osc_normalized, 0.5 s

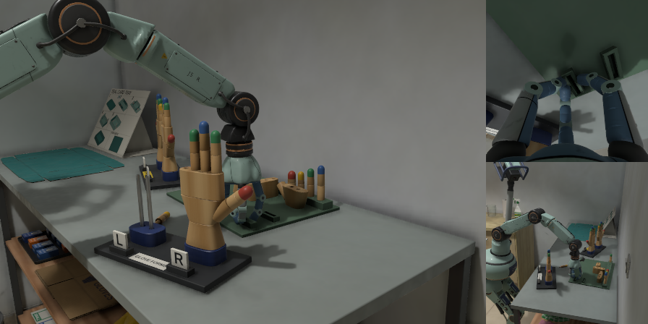R 590 -131 24, 1 -1 -100, 44 -90 1, 10, tips 0 -9 146, 19 15 147, -6 0 140. Base. Camera 24 -882 372, 59 78 -22, 79 -61 -3

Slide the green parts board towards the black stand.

[-0.072, -0.059, 0.000, 0.000, 0.000, 0.000, 0.74, 0.000, 0.000, 0.000, 0.000, 0.000, 0.000, 0.000, 0.000, 0.000, 0.000, 0.000, 0.000]
